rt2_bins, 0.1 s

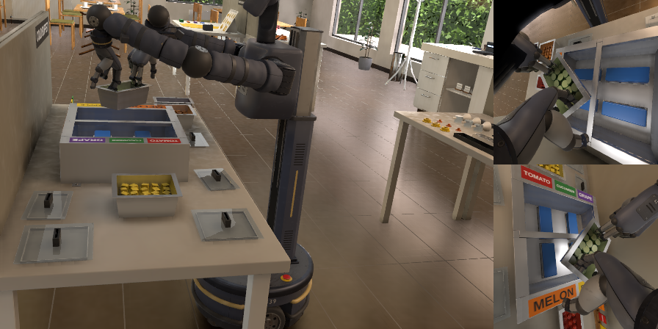R 498 62 220, -12 -36 -93, 69 64 -34, 60, tips 15 9 124, 24 85 125, 7 84 125, -10 40 66, -21 39 59. L 647 206 220, 37 11 -92, 65 67 34, 61, tips 15 -10 124, 24 -86 125, 6 -85 125, -10 -40 66, -21 -39 59. Base. Camera 673 1832 576, -29 -89 -34, -96 28 9

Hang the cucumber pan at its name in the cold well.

0 128 128 128 128 128 128 133 128 128 128 128 128 128 128 128 128 128 128 128 128 128 128 128 127 128 128 128 128 132 128 128 128 128 128 128 128 128 128 128 128 128 128 128 128 125 128 134
